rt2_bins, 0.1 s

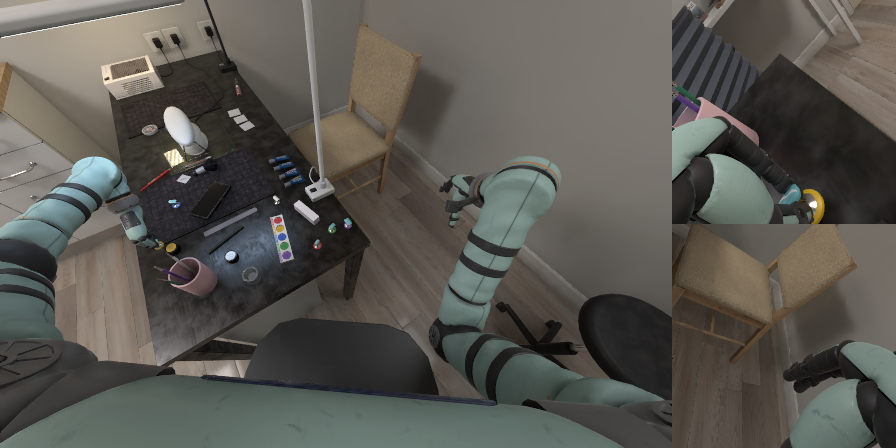R 446 -230 189, 0 0 -100, 100 0 0, 81, tips 13 -10 103, 18 89 104, 3 90 105. L 360 541 52, -1 0 -100, 80 60 -1, 0, tips 13 -29 104, 14 -45 106, 5 -37 59. Base. Head 4 53. Camera 121 7 620, 51 4 -86, 7 -100 -1

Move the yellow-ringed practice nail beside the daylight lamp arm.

0 128 128 128 128 128 128 0 128 128 128 128 128 128 128 128 128 135 123 129 128 128 141 255 128 128 128 128 128 128 128 128 128 128 128 128 128 128
